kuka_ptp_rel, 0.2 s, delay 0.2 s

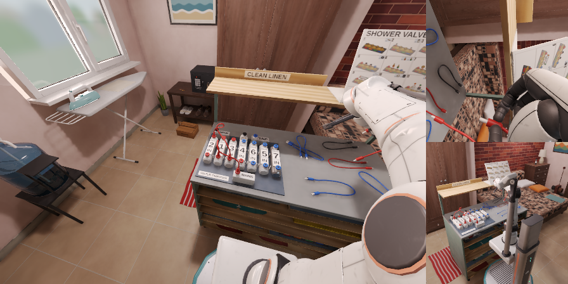R joints 20 -4 106 -62 36 -6, 593 -332 1197, 0 -76 -65, 99 -7 8, 0, tips 25 51 154, 27 78 157, 9 64 89, -15 61 79, -32 60 72. Torso joints 470. Base. Head 14 43. Camera 21 175 1541, 71 17 -69, 23 -97 0

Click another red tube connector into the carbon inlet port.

PTP_REL {A1 -3.06, A2 -2.38, A3 2.92, A4 -7.18, A5 6.28, A6 5.09}
